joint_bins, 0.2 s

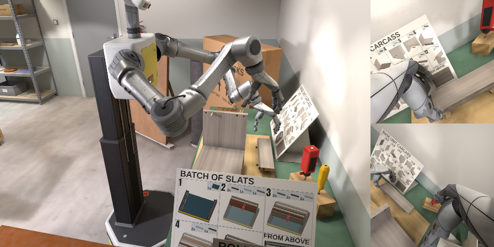R joints 53 57 -25 112 68 -99 41, 649 -291 1109, -19 1 -98, 97 18 -18, 104, tips 9 -10 133, 24 112 135, 6 112 135, -11 113 131. L joints 68 33 -85 92 34 -59 94, 714 4 852, -1 -17 -99, -100 1 1, 81, tips 11 -2 134, 25 -99 135, 7 -100 135, -11 -100 132. Torso joints 859. Base. Camera 572 -1243 1509, -20 87 -45, 98 20 -3

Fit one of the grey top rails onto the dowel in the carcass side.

128 128 128 128 128 128 128 255 128 128 128 128 128 128 128 128 128 128 128 128 120 119 126 115 119 134 129 200 128 128 128 128 128 128 128 128 128 128 128 128 128 128 128 128
